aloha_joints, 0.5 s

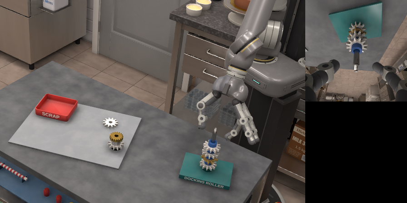R joints -40 7 -13 131 -10 16 -83, 515 224 191, 43 17 -89, -37 93 -1, 67, tips 0 -46 176, 30 125 157, 0 44 178, -30 124 157. Torso joints 840. Camera 1533 1015 1154, -56 -60 -57, -78 62 10
[-0.696, 0.130, -0.218, 2.290, -0.175, 0.283, -1.445, 0.44, 0.000, -0.046, 0.176, 0.030, 0.125, 0.157, 0.000, 0.044, 0.178, -0.030, 0.124, 0.157, 0.840]

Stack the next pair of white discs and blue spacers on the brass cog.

[-0.675, 0.167, -0.203, 2.314, -0.132, 0.200, -1.442, 0.44, 0.000, -0.047, 0.176, 0.030, 0.124, 0.157, 0.000, 0.045, 0.178, -0.030, 0.125, 0.157, 0.840]
